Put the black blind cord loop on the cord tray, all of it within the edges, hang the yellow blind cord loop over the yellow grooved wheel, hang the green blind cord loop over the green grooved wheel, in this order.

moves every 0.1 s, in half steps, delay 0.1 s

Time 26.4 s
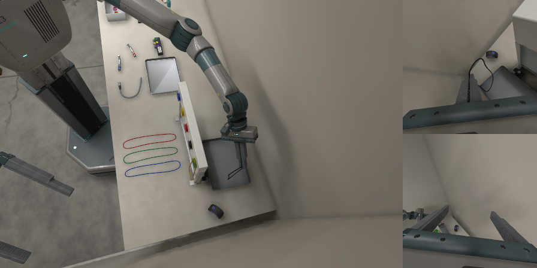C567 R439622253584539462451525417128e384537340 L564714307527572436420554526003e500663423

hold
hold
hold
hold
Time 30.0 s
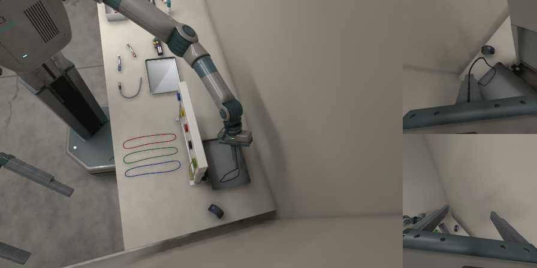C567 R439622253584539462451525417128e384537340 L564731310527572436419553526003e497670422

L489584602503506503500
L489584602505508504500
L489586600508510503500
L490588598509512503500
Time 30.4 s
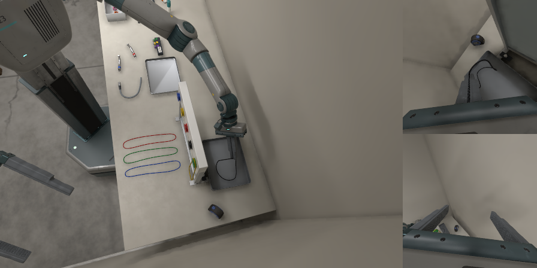C567 R439622253584539462451525417128e384537340 L563745326525573437419552529003e497677435

L489588594509512503500
L490586588509512503500
L487586576
L484586567506506502500
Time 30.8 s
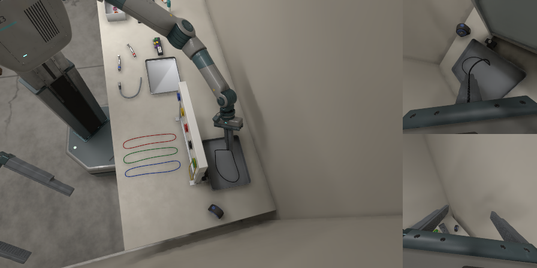C567 R439622253584539462451525417128e384537340 L562759340519577439421549536003e495682443

L481584557
L479580548
L482568538
L485554531
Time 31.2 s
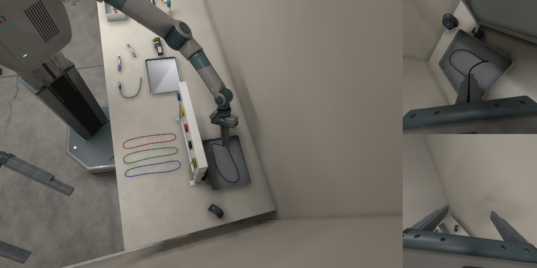C567 R439622253584539462451525417128e384537340 L559773349517578440421548539003e492688446

L489534519
hold
hold
hold
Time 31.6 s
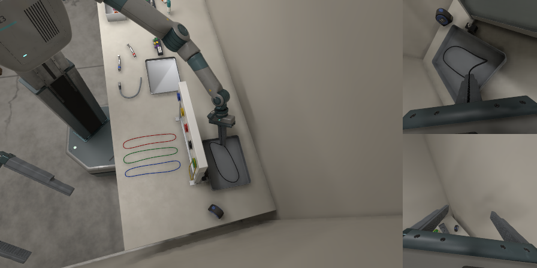C567 R439622253584539462451525417128e384537340 L558779352518578440421548539003e490691447

hold
L497496501500500500511
hold
L497496501
hold
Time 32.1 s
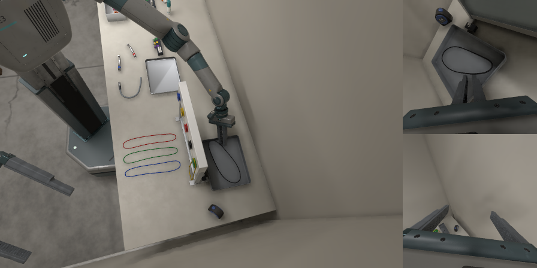C567 R439622253584539462451525417128e385537340 L558779352517578440421548539014e489691447

hold
hold
L493482508
L491464518
L487434531498496499500
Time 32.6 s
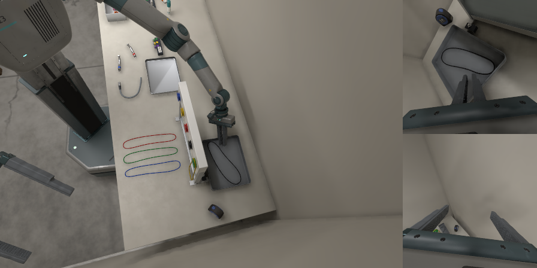C567 R439622253584539462451525417128e385537340 L558778353517578440421548539014e490691447

L482408538495492502504
L477384534490482505500
L475370523486472510503
L473366509481464512500
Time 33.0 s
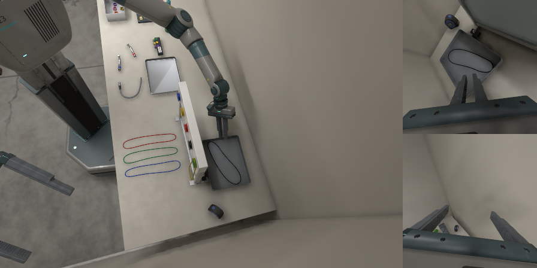C567 R439622253584539462451525417128e384537340 L556764358520576439418548532021e493686462

L475366499478460513504
L475370497477458515500
L476370496477458515503
L477370498477456515500
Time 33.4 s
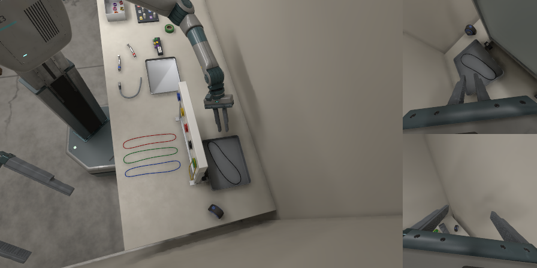C567 R439622253584539462451525417128e384537340 L552744359529571436411544509028e494681475

L477372498476456515503
L479374499476456515500
L479372499476456513503
L475374497478456513500
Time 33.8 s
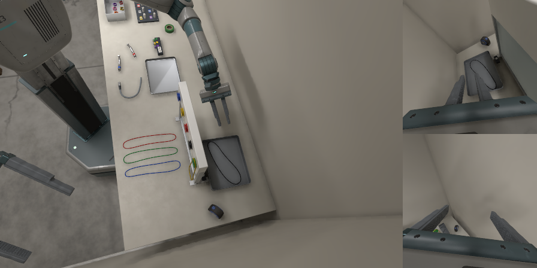C567 R439622253584539462451525417128e385537340 L549724359539566436408536482034e492680481

L474374497478456513503
L470374494478456513500
L465374491478456513500
L455374488479456511500
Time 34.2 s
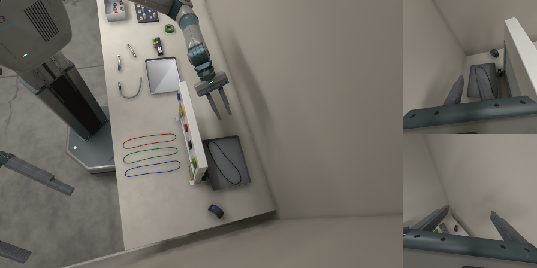C567 R439622253584539462451525417128e385537340 L545705358549562439414525456037e492681481

L443378481480456510500
L424394468483458507500
L404414453487462506503
L388438438490466503500e503518352
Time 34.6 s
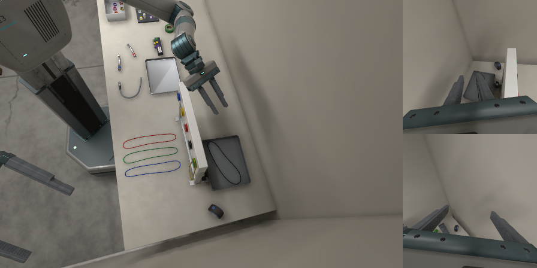C567 R439622253584539462451525417128e385537340 L537687355559558445425515435038e493683471

L380456431493468502500e511492351
L380472427496470501500e530444360
L384484426496470501500e543402364
L389500426496466501500e539384357
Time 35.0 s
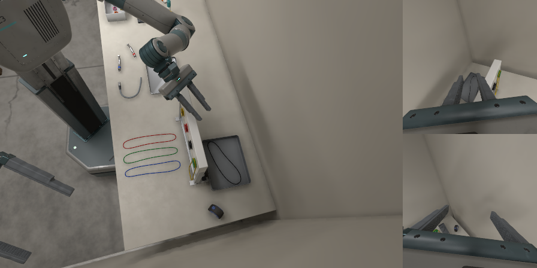C567 R439622253584539462451525417128e385537340 L518680344568557453438511423040e495683449

L394518423494462500500e518390339
L406540424494458500500e491414331
L418560421493456502500e475420334
L437584426491456501500e464428347
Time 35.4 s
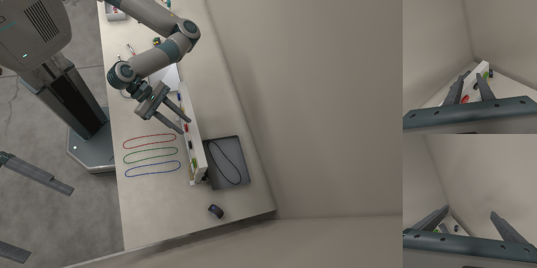C567 R439622253584539462451525417128e385537341 L503683332576555467455508411040e499667425

L458602434491456501500e455446365
L481620446491458501500e452466387
L499628455493462502500e448480402
L513630464493466502500e451488418
